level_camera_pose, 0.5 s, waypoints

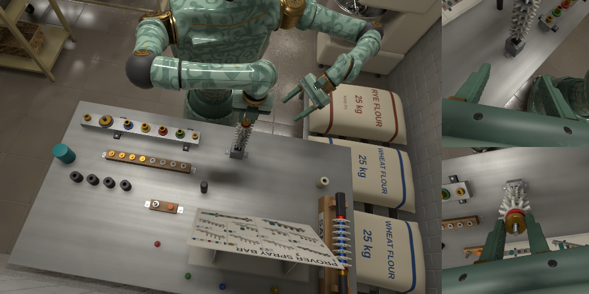R 132 752 439, 0 100 0, 100 0 -8, 29. L 296 794 510, -65 70 -29, -40 1 91, 70. Base. Camera 1029, 6 91 41, 100 -6 0
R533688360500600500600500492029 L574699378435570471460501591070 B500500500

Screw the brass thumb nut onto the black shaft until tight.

R533688360500600499553500415001
